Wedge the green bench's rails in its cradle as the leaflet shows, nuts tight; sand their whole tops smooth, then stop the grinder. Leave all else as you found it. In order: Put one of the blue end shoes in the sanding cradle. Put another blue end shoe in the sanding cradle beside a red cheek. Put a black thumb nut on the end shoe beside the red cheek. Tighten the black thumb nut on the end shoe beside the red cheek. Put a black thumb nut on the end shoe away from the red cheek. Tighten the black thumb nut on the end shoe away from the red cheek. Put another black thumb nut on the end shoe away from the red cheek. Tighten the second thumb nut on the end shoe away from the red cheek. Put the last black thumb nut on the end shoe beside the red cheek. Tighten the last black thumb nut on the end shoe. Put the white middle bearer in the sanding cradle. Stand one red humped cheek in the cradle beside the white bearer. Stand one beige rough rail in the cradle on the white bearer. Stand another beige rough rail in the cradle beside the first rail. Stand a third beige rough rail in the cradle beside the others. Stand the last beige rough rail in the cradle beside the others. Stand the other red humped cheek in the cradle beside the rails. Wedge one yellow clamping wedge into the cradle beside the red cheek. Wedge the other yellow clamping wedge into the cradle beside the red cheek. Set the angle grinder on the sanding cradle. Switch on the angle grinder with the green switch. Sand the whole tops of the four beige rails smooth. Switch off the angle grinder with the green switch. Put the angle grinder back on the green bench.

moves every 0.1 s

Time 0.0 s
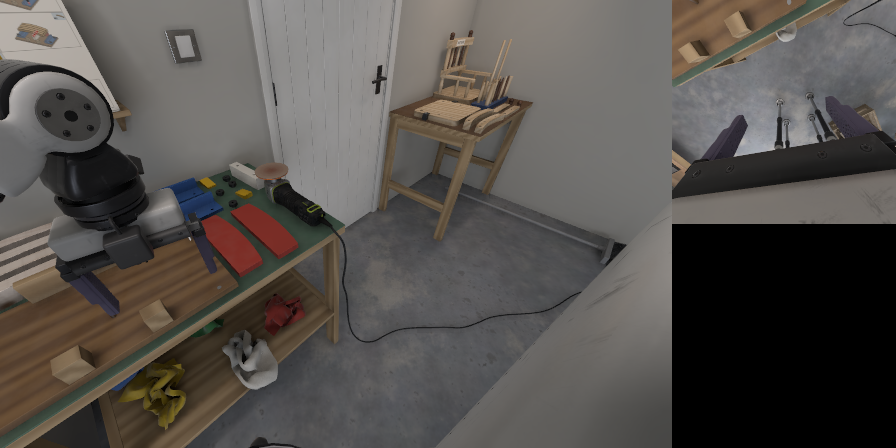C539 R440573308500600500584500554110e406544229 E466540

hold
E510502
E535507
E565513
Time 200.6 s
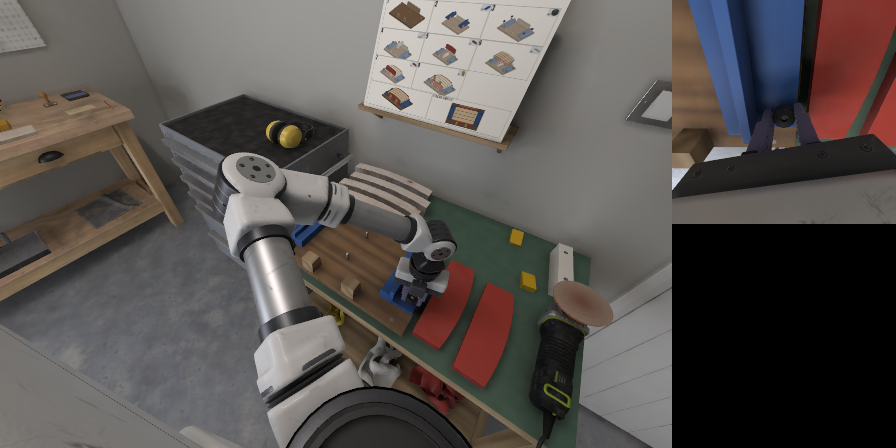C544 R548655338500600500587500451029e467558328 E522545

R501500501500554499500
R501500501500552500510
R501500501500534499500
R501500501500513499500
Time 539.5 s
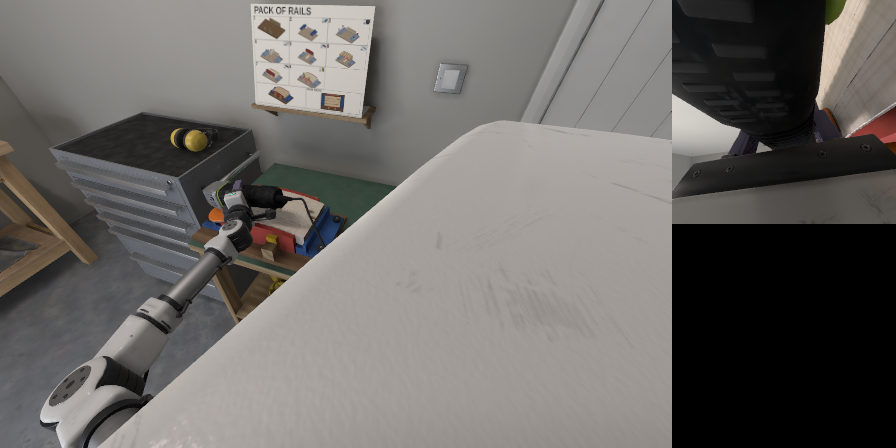C542 R426619425481511597517598492061e410612281 E448542

R512497495e498497499
R512497495499501500500e498497499
R512497495499500500500e499498499
R512498495499500500500e499498500
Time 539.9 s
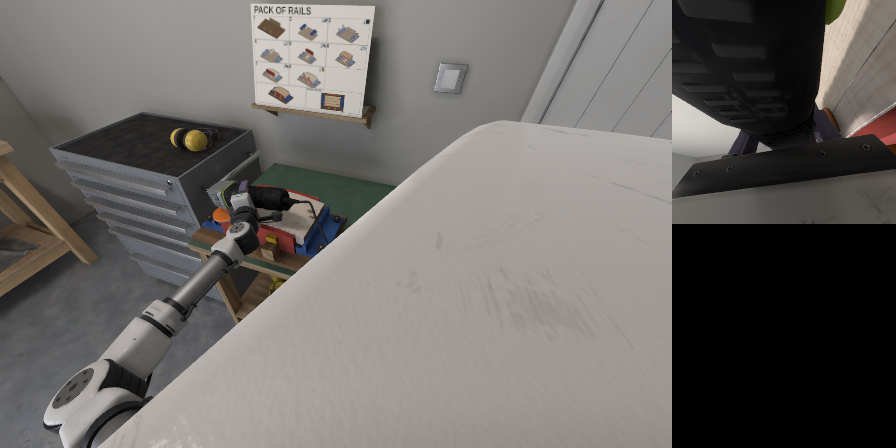C542 R430619423481510598514599493061e410613281 E448542

R513498495499500500500e499497500
R512498495499500500500e499498500
R512498495499501500500e499498500
R512499496499501500500e499498500
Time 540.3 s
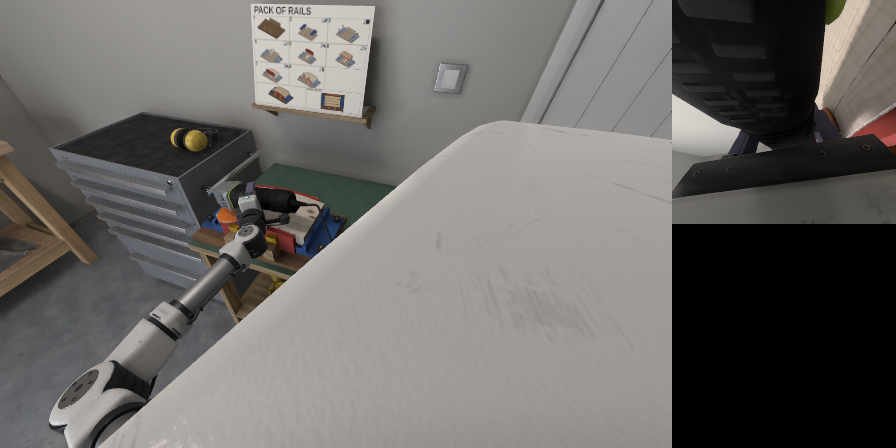C542 R436619421480508598512599495061e411615281 E448542

R511499496499500500500e499497501
R512499495498500500500e499498500
R512498495498500500500e499498500
R512498496e499497501
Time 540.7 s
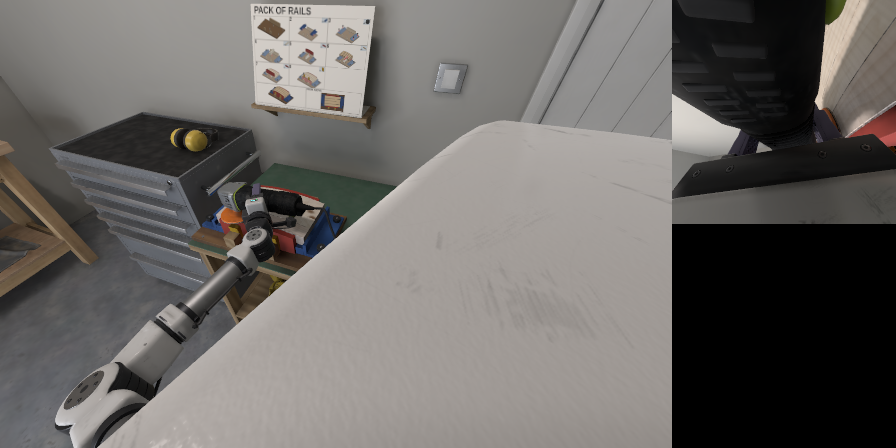C542 R440619420480506598509600495061e412616281 E448542

R512498496499501500500e500498501
R512498496e500499500
R512498496499501499500e500499501
R512498495499500500500e500499501
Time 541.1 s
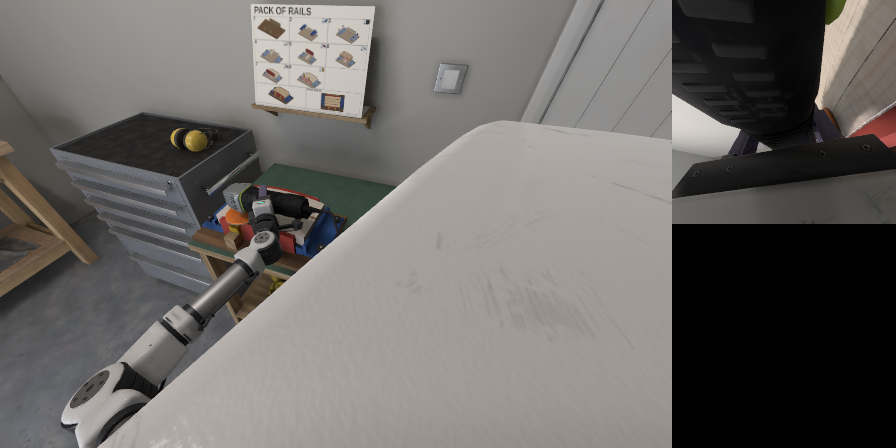C542 R445619418480506598507600496061e413618281 E448542

R512498495500500500500e500500501
R512498496500501500500e500500501
R512498496e501500501
R512498495499500501500e501499502
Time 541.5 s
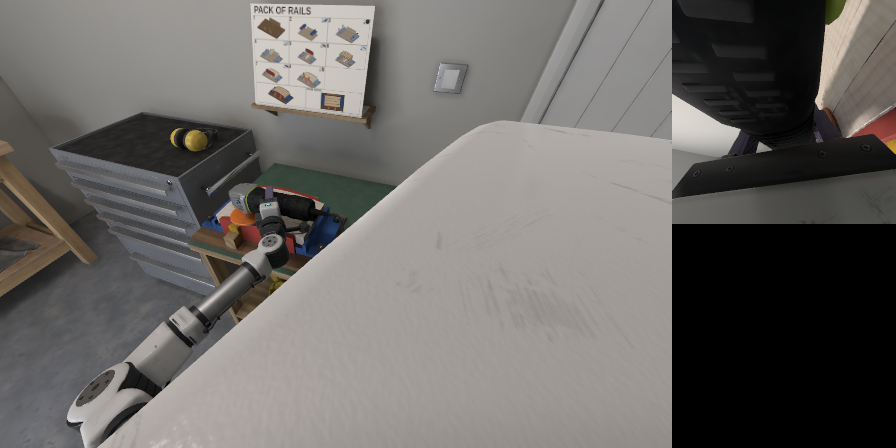C542 R450619416480504598505600497061e414619281 E448542

R511499495e501500502
R511499495499500501500e501501502
R511499496499500501500e501500502
R512499496e501500502
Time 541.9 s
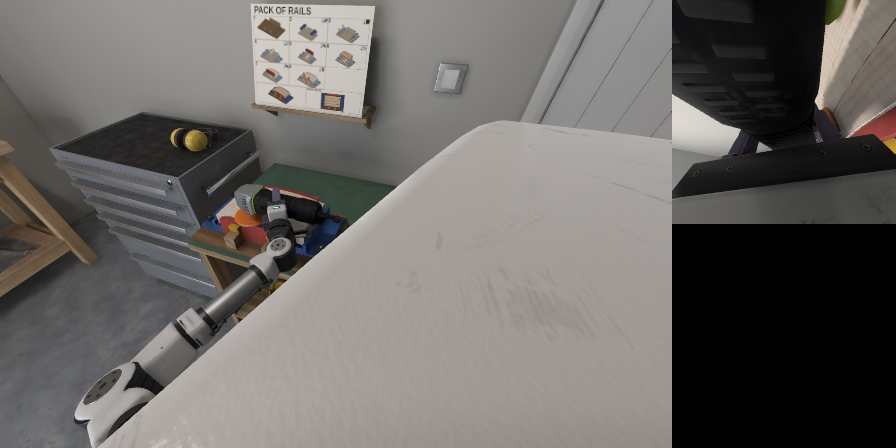C542 R455619414480503598501600498061e415620282 E448542

R511499495499499500500e501500502
R511500495500500501500e501500502
R511500496e501500502
R511499496499500500500e502500503
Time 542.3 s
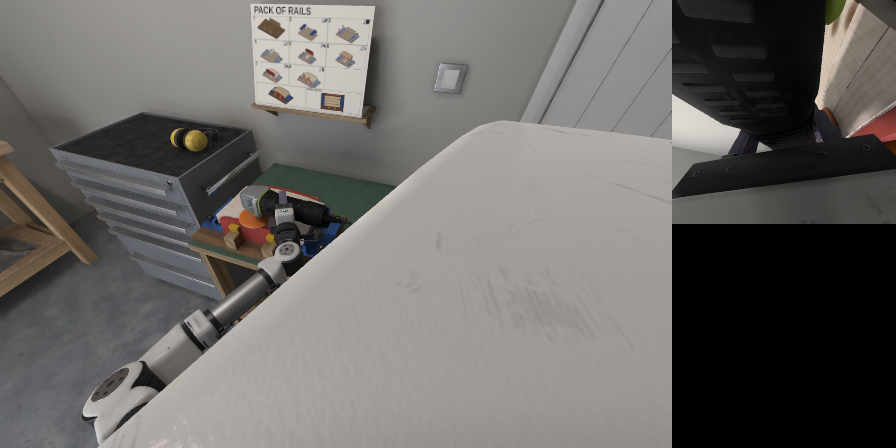C542 R459620413480501598499600499061e416622283 E448542

R511499496e502500503
R511500496499500500500e502501502
R511500496499500501500e502501502
R512500495499500501500e502501502
